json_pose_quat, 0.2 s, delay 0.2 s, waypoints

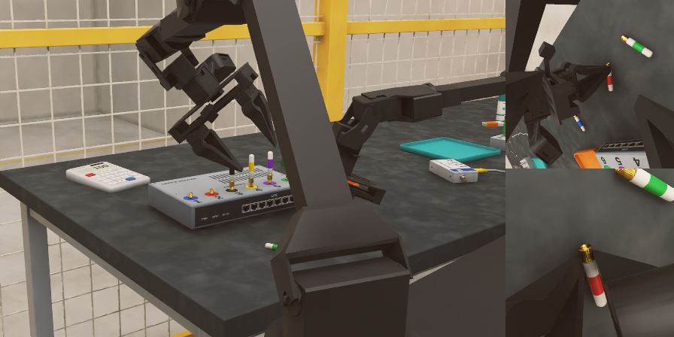R 407 94 14, 22 29 -93, 55 75 36, 8. L 447 187 149, -48 -47 -74, 71 28 -64, 66. Camera -217 846 376, 69 -68 -26, -70 -71 2
{"right": {"position": [0.407, 0.094, 0.014], "rotation": [0.059, 0.306, 0.935, 0.172], "gripper": 0.008}, "left": {"position": [0.447, 0.187, 0.149], "rotation": [0.090, -0.487, -0.796, 0.349], "gripper": 0.066}}

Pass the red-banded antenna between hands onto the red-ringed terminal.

{"right": {"position": [0.407, 0.094, 0.064], "rotation": [0.112, 0.242, 0.945, 0.190], "gripper": 0.000}, "left": {"position": [0.446, 0.185, 0.151], "rotation": [0.090, -0.492, -0.789, 0.357], "gripper": 0.065}}
